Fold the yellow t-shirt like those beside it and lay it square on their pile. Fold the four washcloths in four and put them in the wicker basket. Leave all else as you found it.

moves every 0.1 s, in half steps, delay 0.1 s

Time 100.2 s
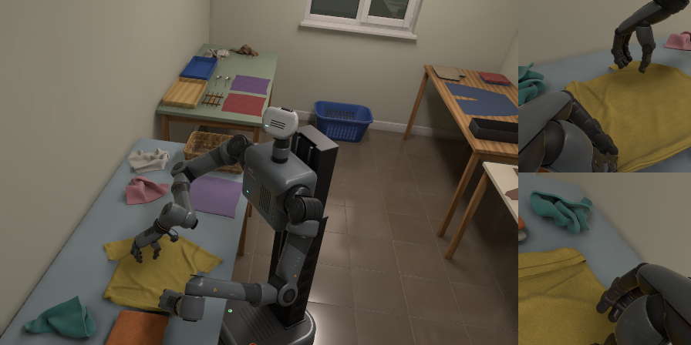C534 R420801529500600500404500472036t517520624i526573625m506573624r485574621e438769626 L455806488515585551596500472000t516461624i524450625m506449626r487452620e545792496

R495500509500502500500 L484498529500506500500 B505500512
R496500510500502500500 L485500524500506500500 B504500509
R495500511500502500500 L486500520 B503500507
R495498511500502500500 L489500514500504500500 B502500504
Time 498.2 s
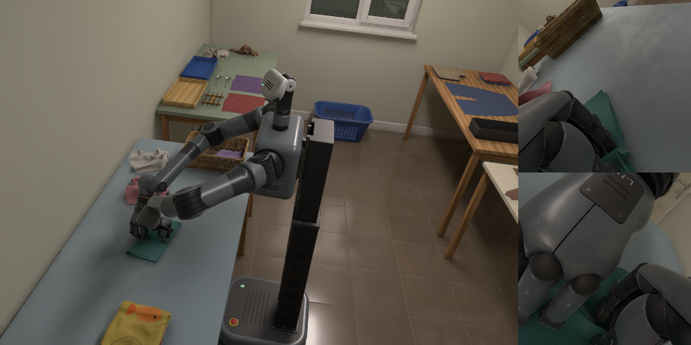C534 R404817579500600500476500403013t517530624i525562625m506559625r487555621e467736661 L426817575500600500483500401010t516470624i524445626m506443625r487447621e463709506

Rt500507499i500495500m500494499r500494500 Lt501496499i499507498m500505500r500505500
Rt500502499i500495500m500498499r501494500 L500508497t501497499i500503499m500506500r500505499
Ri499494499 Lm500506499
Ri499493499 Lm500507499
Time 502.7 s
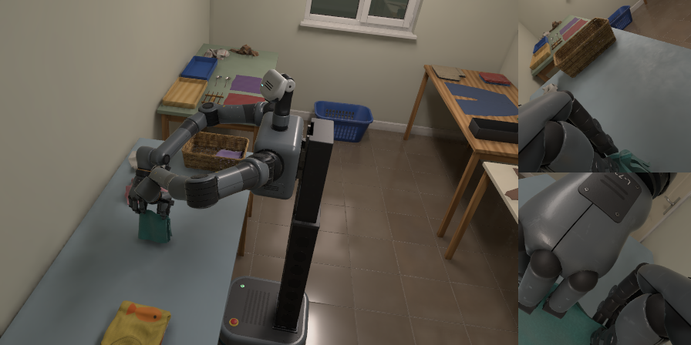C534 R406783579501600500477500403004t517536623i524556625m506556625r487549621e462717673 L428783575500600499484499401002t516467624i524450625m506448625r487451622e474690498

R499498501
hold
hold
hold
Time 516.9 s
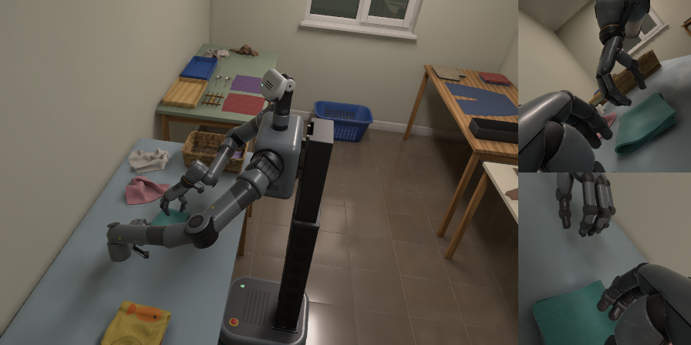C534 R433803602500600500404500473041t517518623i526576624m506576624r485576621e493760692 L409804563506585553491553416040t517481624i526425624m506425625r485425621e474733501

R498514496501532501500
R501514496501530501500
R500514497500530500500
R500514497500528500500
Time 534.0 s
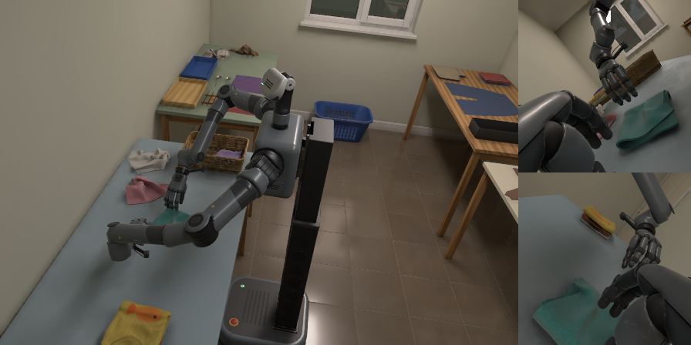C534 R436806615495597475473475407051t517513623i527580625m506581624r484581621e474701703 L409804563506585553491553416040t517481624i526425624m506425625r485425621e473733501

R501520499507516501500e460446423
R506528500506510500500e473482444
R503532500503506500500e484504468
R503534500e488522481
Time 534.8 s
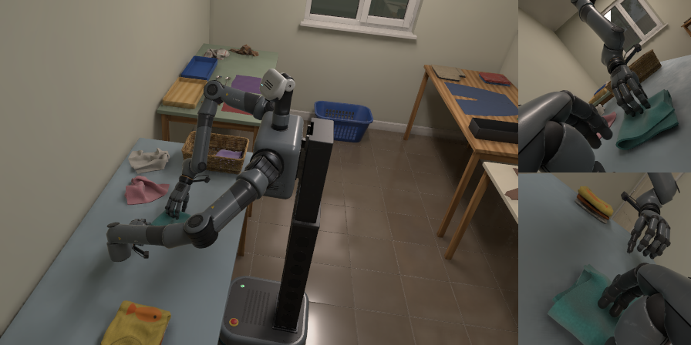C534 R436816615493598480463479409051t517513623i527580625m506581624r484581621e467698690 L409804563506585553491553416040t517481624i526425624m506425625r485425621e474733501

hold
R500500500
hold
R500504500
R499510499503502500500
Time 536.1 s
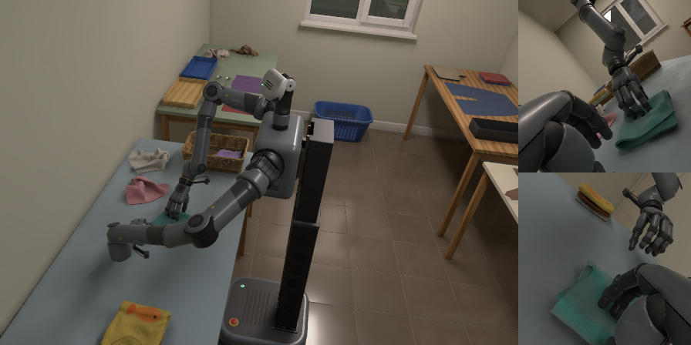C534 R436817615493598481463480409051t517513624i527581624m506581625r484581621e466699689 L409804563506585553491553416040t517481624i526425624m506425625r485425621e474733501

hold
Ri500501500
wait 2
Rt500504500i500495500m500495500r500495500
R499504499
R497504494t500505500i500495500m500494500r500495500
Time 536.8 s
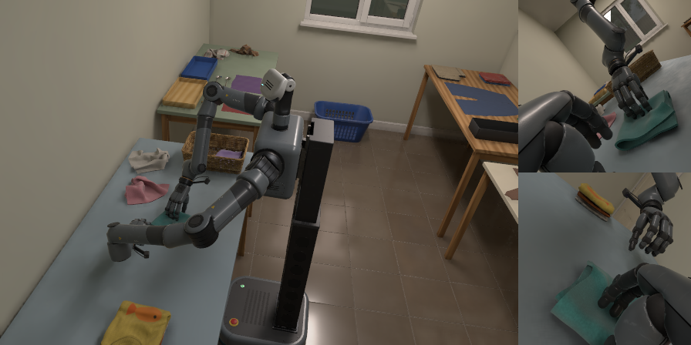C534 R436817615493598481463480409049t517514624i526579625m506579625r485579621e466699688 L409804563506585553491553416040t517481624i526425624m506425625r485425621e474733501

R497504494t500504500i500495500m500494500r500495500
R497502494t500504500i499495500m500494500r500495500
R497504494t500504500i500495500m500494500r500495500
R497504494t500505500i499494500m500494500r500495500
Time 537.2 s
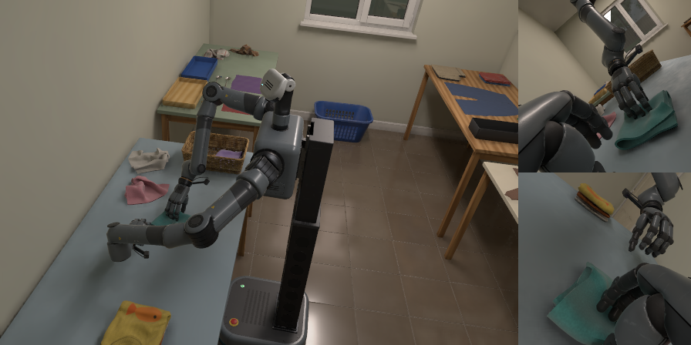C534 R435817613492598481463479409038t517519624i526573625m506573625r485572621e466700687 L409804563506585553491553416040t517481624i526425624m506425625r485425621e474733501

R497504494t500505500i499494500m500494500r500495500
R497504494t500506500i499494500m500494500r500495500
R498504496t500506499i499493499m500494499r500495500
R498504496t500507499i499493499m500494499r500495500
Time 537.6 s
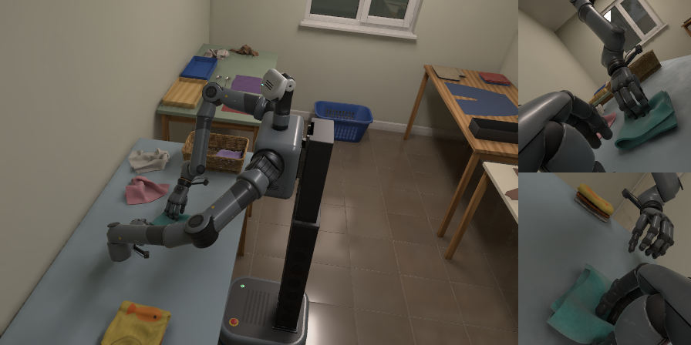C534 R435817612492598481463479409028t517523624i525568625m506567625r486566621e465699686 L409804563506585553491553416040t517481624i526425624m506425625r485425621e474732501

R497504494i499494500m500494500r500495500
R497504494t500505500i499494500m500495500r500495500
R498504496t499505500i499494500m500494500r500495500
R498504496t499506500i499493500m500494500r500495500
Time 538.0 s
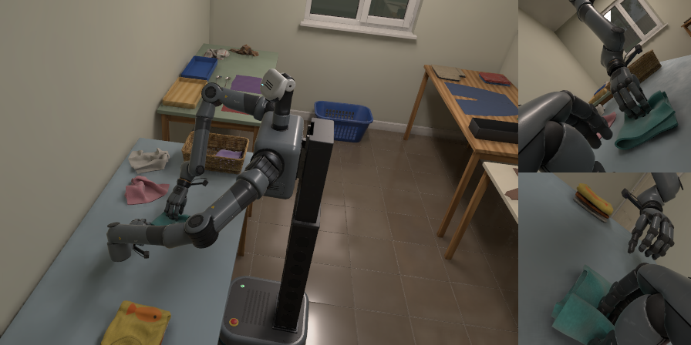C534 R434817611492598481463479410020t517526624i525562625m506562625r486560621e465699685 L409804563506585553491553416040t517481624i526425624m506425625r485425621e474733501

R497504494t499501499i499492499m500494499r501494500
R497504494i499491499m500493499r501494500
R497504494t500501499i499491499m500493499r501494500
R497504494i499491499r501494499
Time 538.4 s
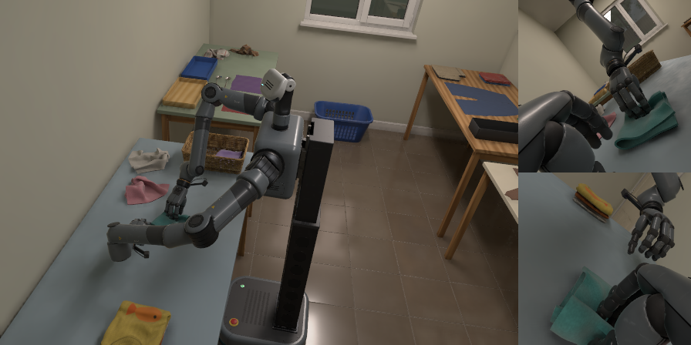C534 R434817610492598481463479409016t517524624i524556626m506556625r487554622e464699684 L409804563506585553491553416040t517481624i526425624m506425625r485425621e474733501

Ri499492498m500494500r500494499
Ri500496499m500494500
Rm500496499
Rt501518497i499491497m500496498
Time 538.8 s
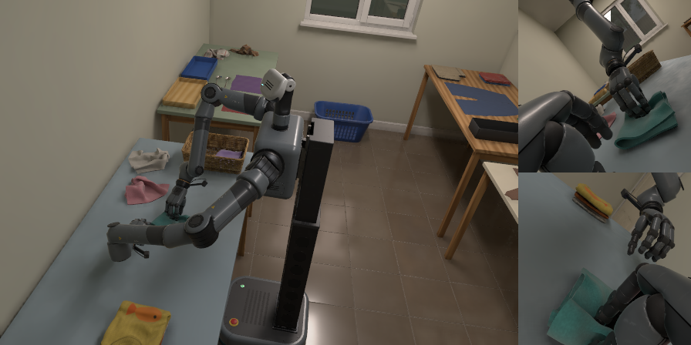C534 R434816609492598481463479409013t517522624i524552625m506551626r487548621e464699683 L409804563506585553491553416040t517481624i526425624m506425625r485425621e474733501

Rt502529492i499485493m500493495
Rt503536487i498480491m500491494
Rm500490495
hold
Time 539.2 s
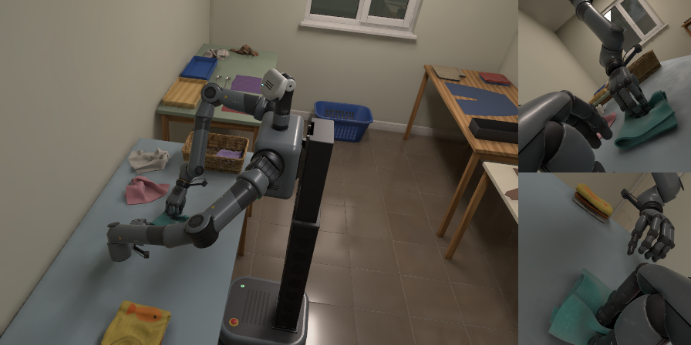C534 R434816609492598481463479409006t518528624i524550625m506552625r487548621e464699683 L409804563506585553491553416040t517481624i526425624m506425625r485425621e474733501

Rt503532488m500489495
Rt503533488m500488495
R500500500500500500500
R499490499497500500500m500488494
R497478494496500502500t503534487m500487493
R494466492494500503500
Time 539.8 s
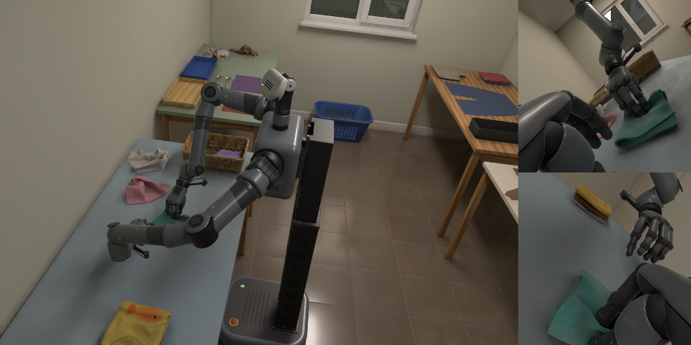C534 R434815609492598480463478410006t518529624i524550625m506551626r487548621e465697684 L409804562506585553491553416040t517481624i526425624m506425625r485425621e474733501

R495456490492500503500
R497450489492500503500
R495448490492500503500
R495446490492502503500
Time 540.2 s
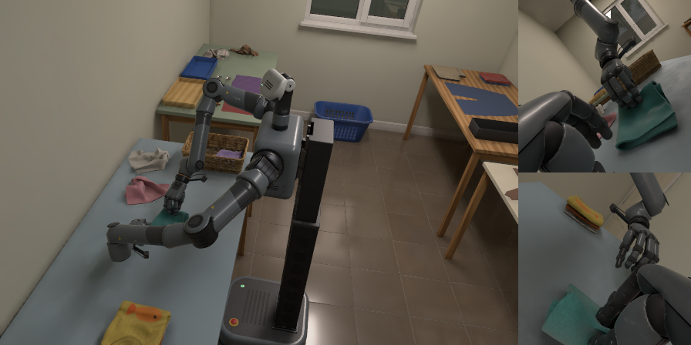C534 R432805606490596475463473411006t518529624i524550625m506551626r487548621e467692688 L409804563506585553491553416040t517481624i526425624m506425625r485425621e474732501

R497446492492502503500
R497446492493502504500m500487493
R497448494493502504500
R497452494493502502500
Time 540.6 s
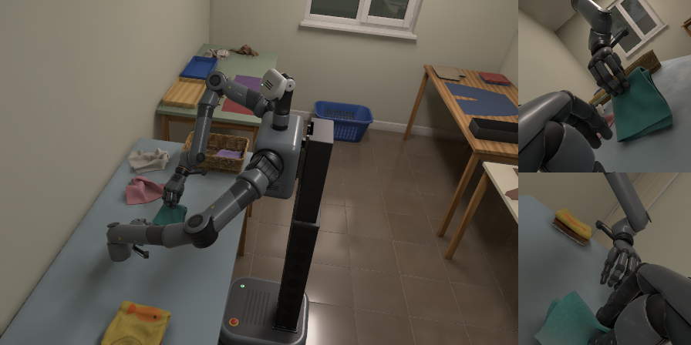C534 R431793604487594470463467413006t518529624i524551625m506552626r487548621e470685690 L409804563506585553491553416040t517481624i526425624m506425625r485425621e474733501

R498460496493502502500
R498466496i498480490
R500478497
R500490500499500501500
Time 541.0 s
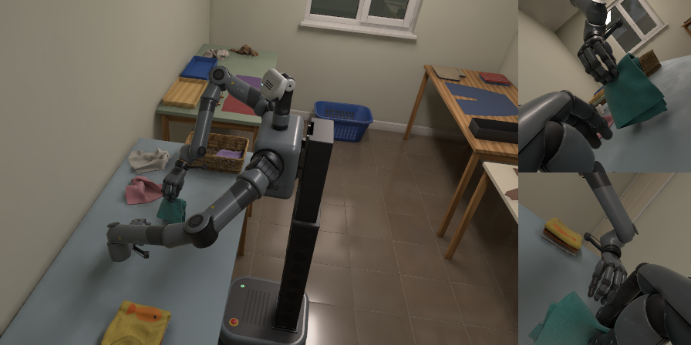C534 R431785603485593467462463415005t518530624i524552625m506552626r487548621e472681692 L409804563506585553491553416040t517481624i526425624m506425625r485425621e474733501

R500498500
hold
hold
hold
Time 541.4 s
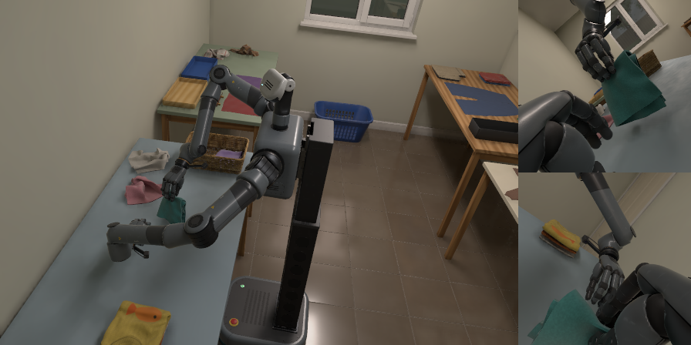C534 R431784603485593466462463415005t518530624i524552625m506552627r487548621e472681693 L409804563506585553491553416040t517481624i526425624m506425625r485425621e474733501

hold
hold
hold
hold
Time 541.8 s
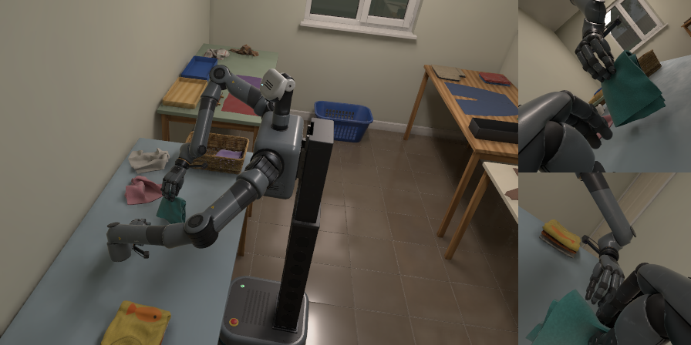C534 R431784603485593466462463415005t518530624i524552625m506552627r487548621e472681693 L409804563506585553491553416040t517481624i526425624m506425625r485425621e474732501

hold
hold
hold
hold
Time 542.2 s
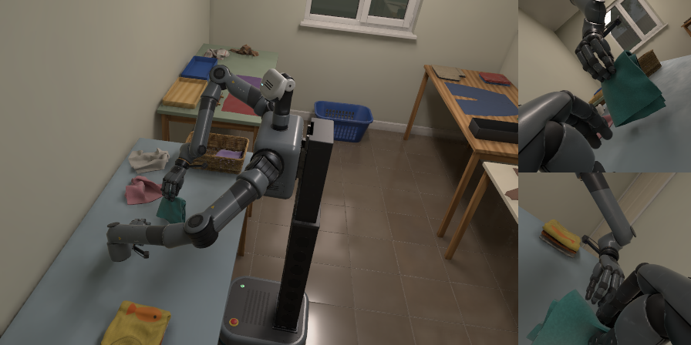C534 R431784603485593466462463415005t518530624i524552625m506552627r487548621e472681693 L409804563506585553491553416040t517481624i526425624m506425625r485425621e474732501

hold
hold
hold
hold
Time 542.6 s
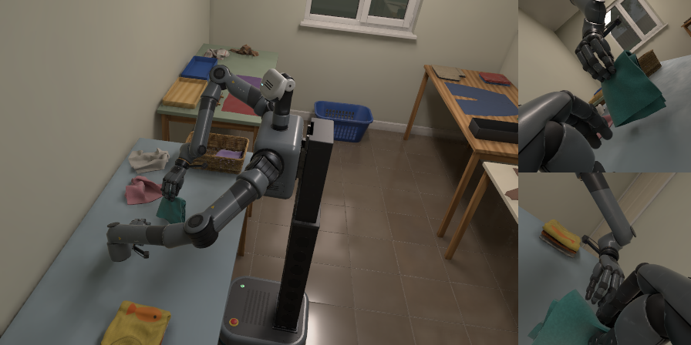C534 R431784603485593466462463415005t518530624i524552625m506552627r487548621e472681693 L409804563506585553491553416040t517481624i526425624m506425625r485425621e474732501

hold
R495490509503504497500
R489482514507506496500
R485478519511506494500
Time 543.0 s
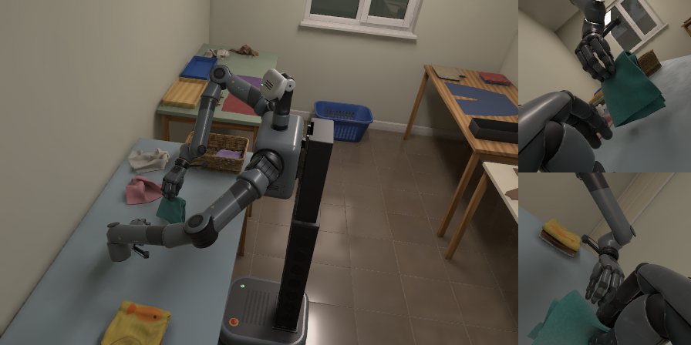C534 R430783605485594468460465415005t518530624i524552625m506552627r487548621e473678692 L409804563506585553491553416040t517481624i526425624m506425625r485425621e474733501

R482476525513508493500
R480472530514510491500
R478470535515510490500
R477470539518510490500
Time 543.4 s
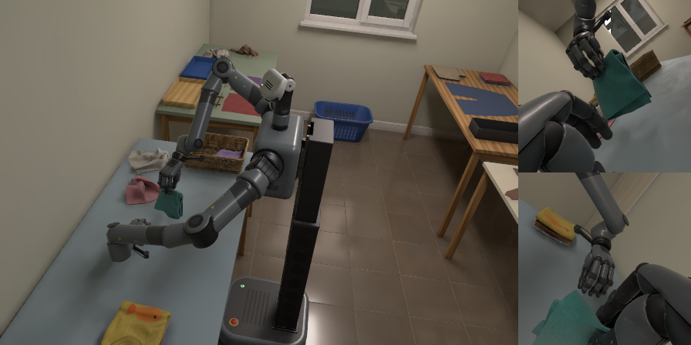C534 R426778611489597478453475415005t517530624i524552625m506552626r487548621e476668688 L409804563506585553491553416040t517481624i526425624m506425625r485425621e474733501

R476472546518510490500
R475474553518514490500
R472476559515518490500
R471478566512522490500
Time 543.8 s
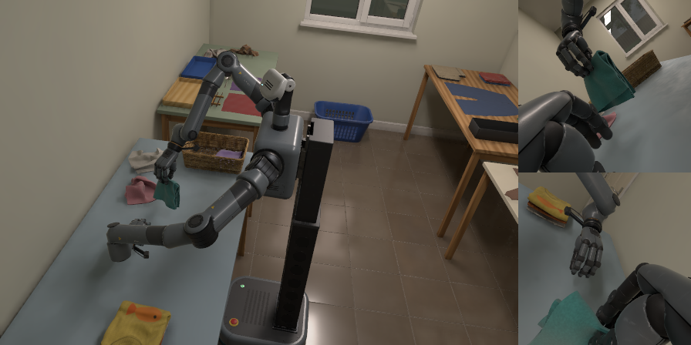C534 R421772622495599491444490418006t517529624i524551625m506552626r487548621e480660685 L409804563506585553491553416040t517481624i526425624m506425625r485425621e474733501

R470480576510526493500
R468482586510528493500
R469484591508528491500e520488516
R472484597508528491500e519494524
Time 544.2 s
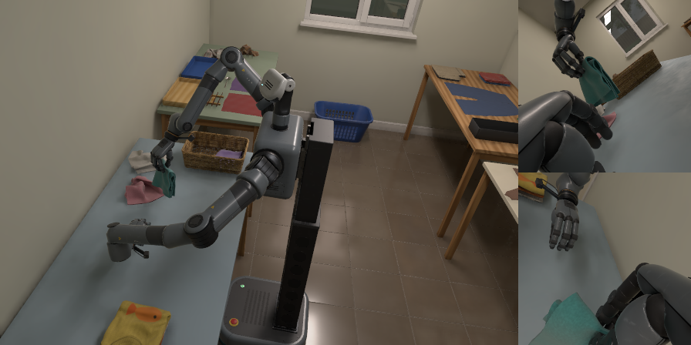C534 R414768639500600498429499430006t516529624i524550625m506552626r487548621e484656686 L409804563506585553491553416040t517481624i526425624m506425625r485425621e474733501

R476486595508528491500e519494521
R482488580507524496500e515494514
R489492561506518497500e513496512
R492494553504516498500e516504529
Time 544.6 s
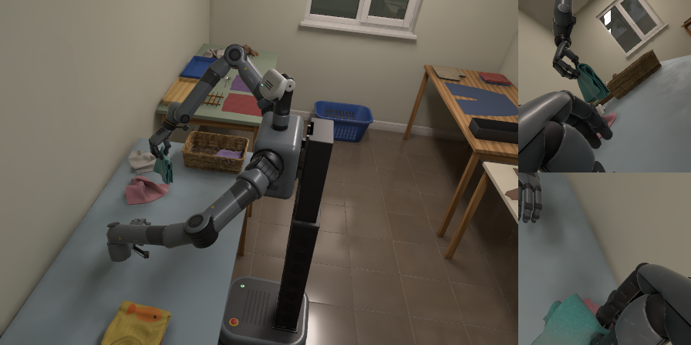C534 R410766658505600502417506444006t515529624i524550625m506551626r487549621e488655691 L409804563506585553491553416040t517481624i526425624m506425625r485425621e474733501

R492492555503516500500e524516553
R493492571499520504500e537528577
R492488587497524509500e547534581
R494488596496526510500e553536575
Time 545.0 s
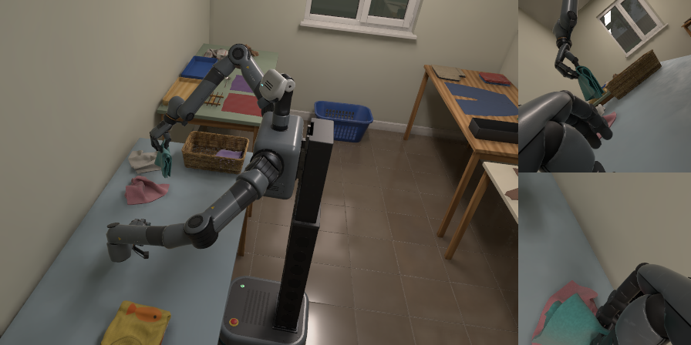C534 R408764671505600502410505456006t514529624i524550625m506552626r487549621e496661706 L409804562506585553491553416040t517481624i526425624m506425625r485425621e474733501

R494486599497526511500e556544572
R496488601497528511500e561554572
R499490600497528511500t506533487e563558565
R506494599497526509500e562560556
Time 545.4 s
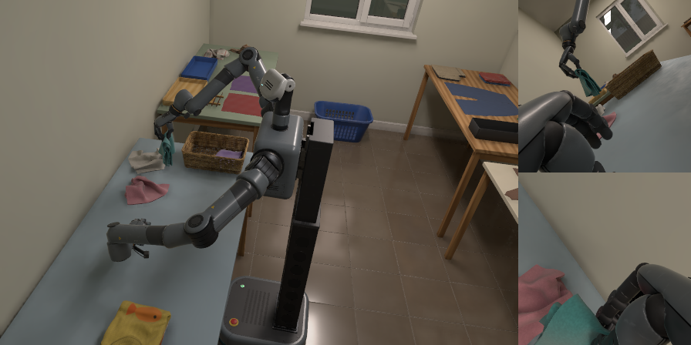C534 R406761692497600499403497475005t514529624i524550625m506552626r487549622e509671721 L409804562506585553491553416040t517481624i526425624m506425625r485425621e474733501

R510496595497524509500e561556546
R512498592499522513500e558548535
R515500586500518514500e553540525
R515504580502516513500e546532519
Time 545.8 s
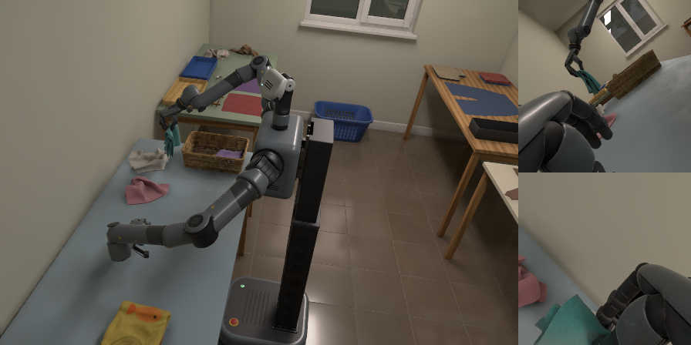C534 R408761712489599499401489492005t513529624i524550625m506552626r487550622e521682729 L409804563506585553491553416040t517481624i526425624m506425625r485425621e474733501

R515506577500516511500
R513508573500514511500
R510508568500512511500
R510508562500512511500
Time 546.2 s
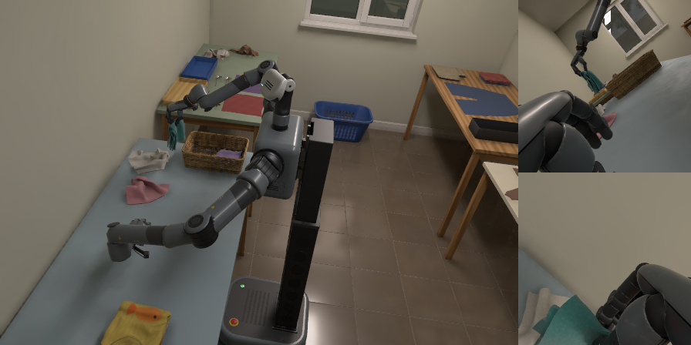C534 R410762728480598501402480502005t512529623i524550625m506552627r487550622e527686731 L409804563506585553491553416040t517481624i526425624m506425625r485425621e474733501

R510508556499512510500
R510508548500508508500
R508506541502506507500
R505502527502506504500
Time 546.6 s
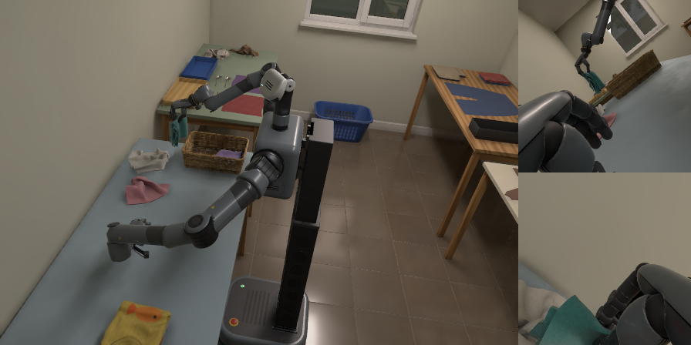C534 R412764740474597502404474509005t512529623i524550625m506552627r487550622e530689732 L409804563506585553491553416040t517481624i526425624m506425625r485425621e474733501

hold
R500498500
hold
hold
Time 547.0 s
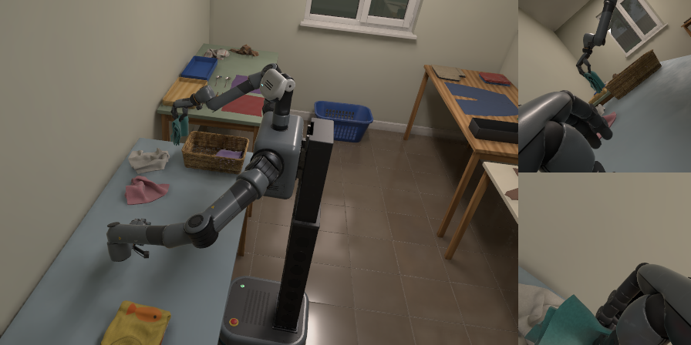C534 R412764742473596503404473511005t512529623i524550625m506552627r487550622e531689732 L409804563506585553491553416040t517481624i526425624m506425625r485425621e474733501

hold
hold
hold
hold
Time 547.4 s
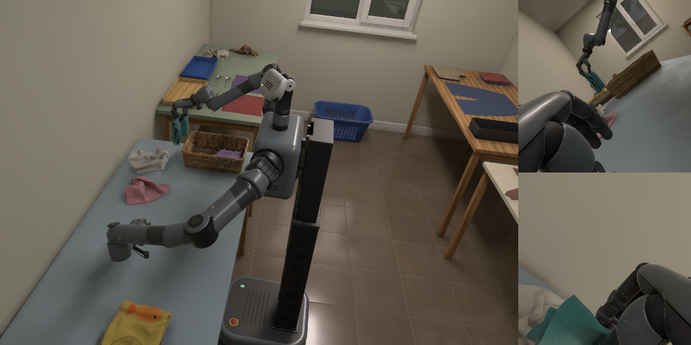C534 R412764742473596503404473511005t512529623i524550625m506552627r487550622e531689732 L409804563506585553491553416040t517481624i526425624m506425625r485425621e474733501

hold
hold
R496508502500500503500
R493520502
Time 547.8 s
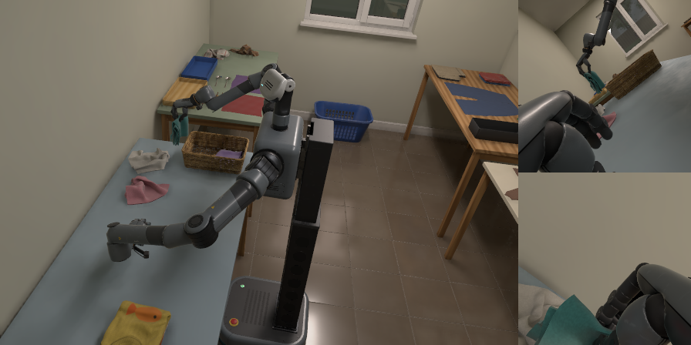C534 R412764742473596503404473511005t512529623i524550625m506552627r487550622e531690732 L409804563506585553491553416040t517481624i526425624m506425625r485425621e474733501

R497530500502500504500
R499530499502498507500
R507532498
R513530498499500504500
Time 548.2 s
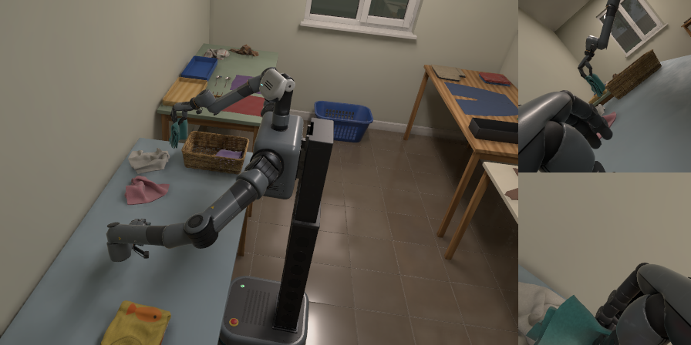C534 R412771741470595503405470510005t512529623i524550625m506552627r487550622e531697734 L409804563506585553491553416040t517481624i526425624m506425625r485425621e474733501

R522528494500500506500
R537532493
R544530492500500503500
R546530492499498504500
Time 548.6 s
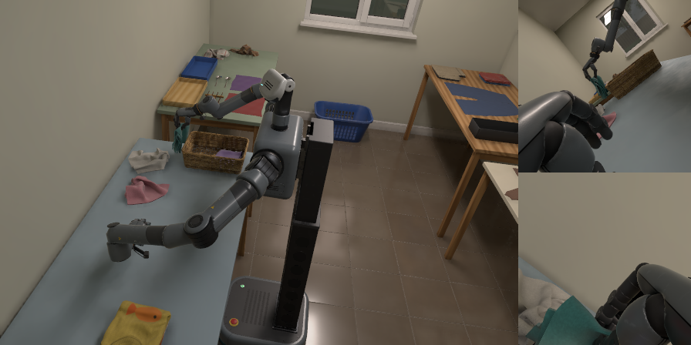C534 R418778741467594503406467510005t512529623i524550625m506552627r487550622e538705734 L409804563506585553491553416040t517481624i526425624m506425625r485425621e474733501

R546534492
R547536494500500503500
R545536493
R547538494
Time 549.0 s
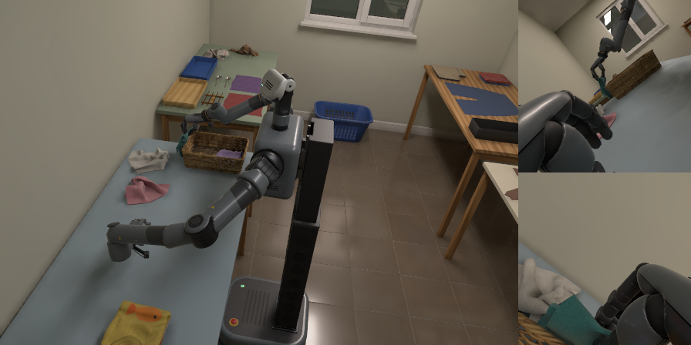C534 R428785739465594503407465510005t512529623i524550625m506552627r487550622e549714734 L409804563506585553491553416040t517481624i526425624m506425625r485425621e474733501

R545540493
R545542493
R542544493501500501500
R537546493
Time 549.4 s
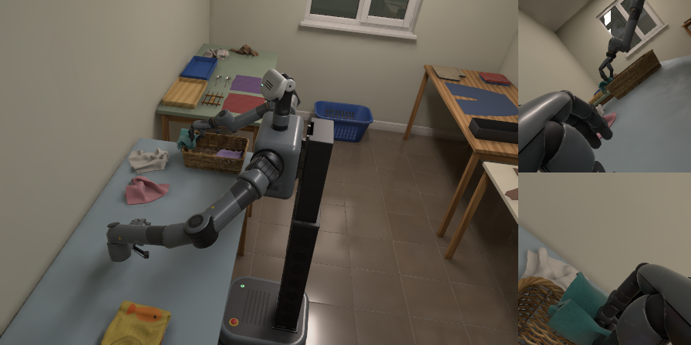C534 R437793738465593503407465510005t512529623i524550625m506552627r487550622e559723730 L409804563506585553491553416040t517481624i526425624m506425625r485425621e474733501

R532546495500500500500
R532544495
R535542495
R535538495
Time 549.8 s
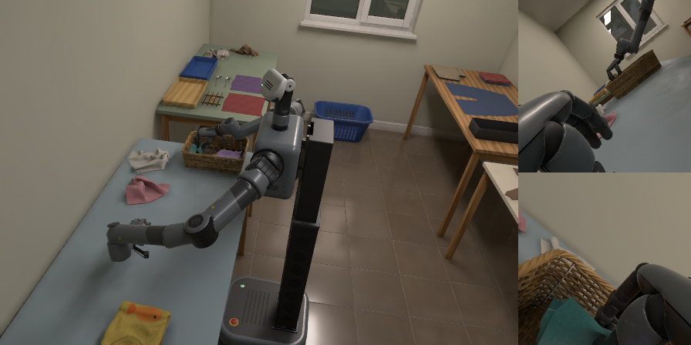C534 R445803737464593504407464510005t512530623i524550625m506552627r487550622e566733725 L409804563506585553491553416040t517481624i526425624m506425625r485425621e474733501

R534532496
R534528496
R532520495
R532510495
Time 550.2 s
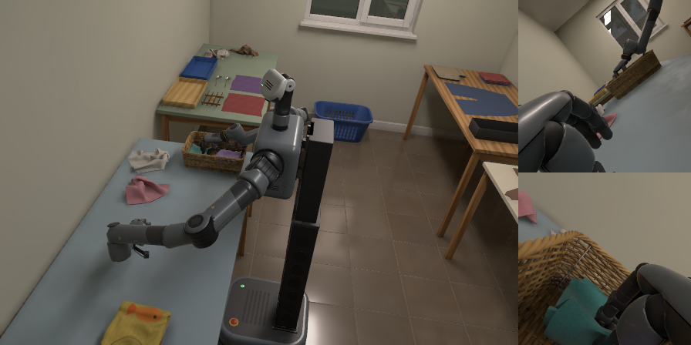C534 R452810736464593504407464510005t512529623i524550625m506552627r487550622e572739720 L409804563506585553491553416040t517481624i526425624m506425625r485425621e474733501

R530504495
R527502495
R517500497
hold
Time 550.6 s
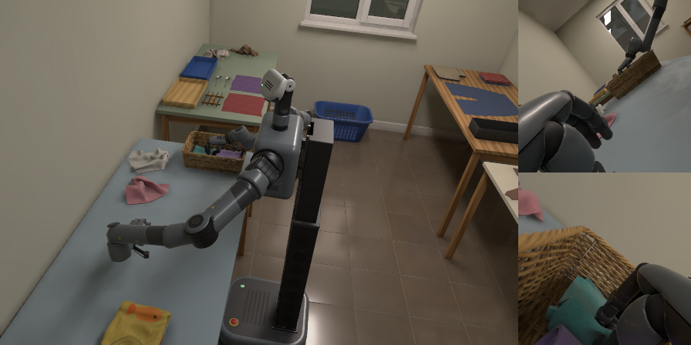C534 R458810735464593504407464510005t512529623i524550625m506552627r487550622e577739717 L409804563506585553491553416040t517481624i526425624m506425625r485425621e474733501

hold
hold
hold
R503502500
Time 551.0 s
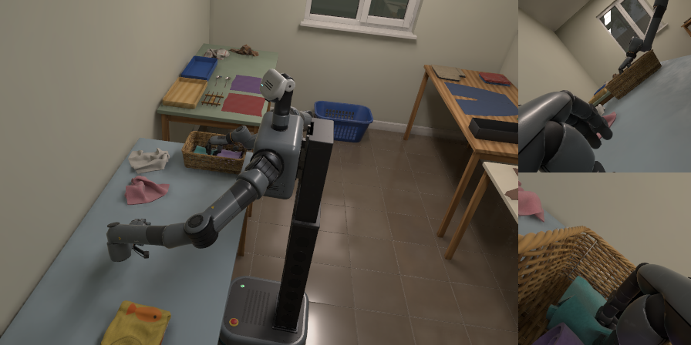C534 R458811735464593504407464510005t512529623i524550625m506552627r487550622e577739717 L409804563506585553491553416040t517481624i526425624m506425625r485425621e474733501

R507504498499500499500
R510504498
R510504498500500497500
R508504500
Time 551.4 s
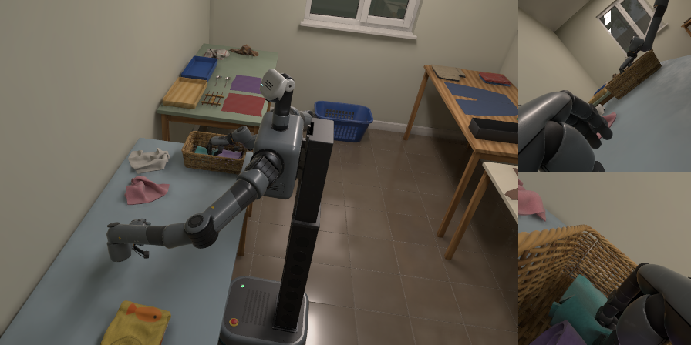C534 R460811735465594503407465510005t512529623i524550625m506552627r487550622e578738717 L409804563506585553491553416040t517481624i526425624m506425625r485425621e474733501

R506504500
hold
R503502500
hold
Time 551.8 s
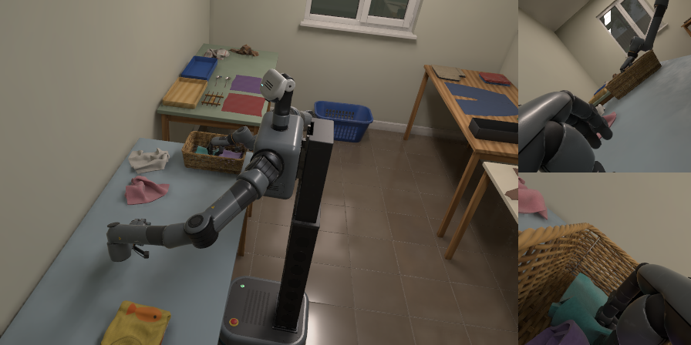C534 R461812735466594503407466510005t512529623i524550625m506552627r487550622e578738717 L409804563506585553491553416040t517481624i526425624m506425625r485425621e474733501

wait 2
R497500500t508532489i498482492m500486493r500497499
R494498500t506523493i499490496m500494495r500503500
R493498502501502499500t505506498i501509501m500508498r499512500
Rt505495500i502520501m500514499r498519499
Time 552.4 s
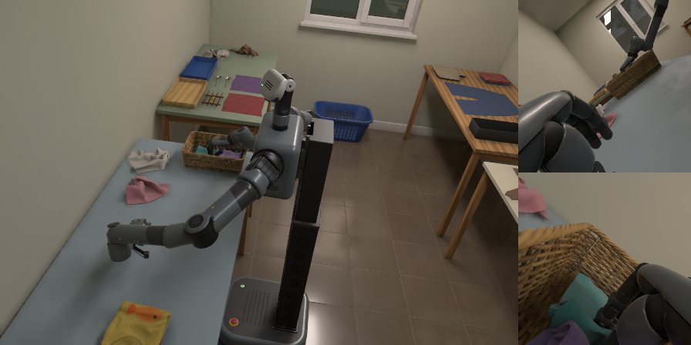C534 R460812735466594504407466510006t512529624i524549624m506554626r487552622e577738717 L409804563506585553491553416040t517481624i526425624m506425625r485425621e474733501

R494500500500500500500t505494500i502521501m500516499r498518500
R494498500t503492500i502518498m500512499r499510499
R494498500t502494500i501508498m500506499
R494498500t501496500i500501499m500501500
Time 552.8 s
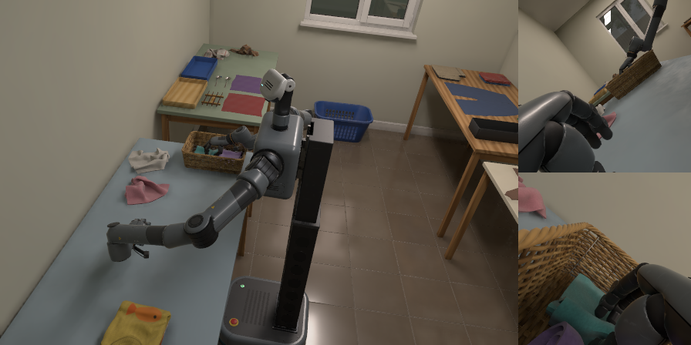C534 R459811735466594504407466511032t517523623i526572625m506571625r485571621e576738718 L409804563506585553491553416040t517481624i526425624m506425625r485425621e474733501

R493500502t500499500
R494498503t499502500
R496498502
R494498500
